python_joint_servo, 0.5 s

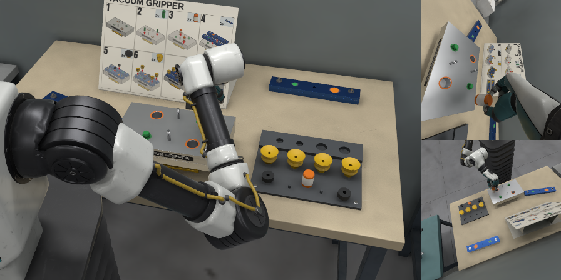R joints 9 41 122 44 -77 -34, 481 -342 208, 34 -30 -89, 67 75 0, 12, tips 15 28 124, 15 66 125, 7 45 63, -10 42 56, -22 41 51. Torso joints 434. Base. Camera -467 -394 938, 73 5 -68, 6 -100 -1
arm.servo_j([0.153, 0.712, 2.127, 0.775, -1.344, -0.602])
arm.gripper.move(0.012)
arm.move_thumb(0.015, 0.028, 0.124)
arm.move_index(0.015, 0.066, 0.125)
arm.move_middle(0.007, 0.045, 0.063)
arm.move_ring(-0.010, 0.042, 0.056)
arm.move_little(-0.022, 0.041, 0.051)
torso.move(0.434)
base.move(0.000, 0.000, 0.000)

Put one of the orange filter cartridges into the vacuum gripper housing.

arm.servo_j([0.321, 0.481, 2.012, 0.906, -1.540, -1.024])
arm.gripper.move(0.000)
arm.move_thumb(0.016, 0.043, 0.120)
arm.move_index(0.017, 0.052, 0.121)
arm.move_little(-0.021, 0.041, 0.051)
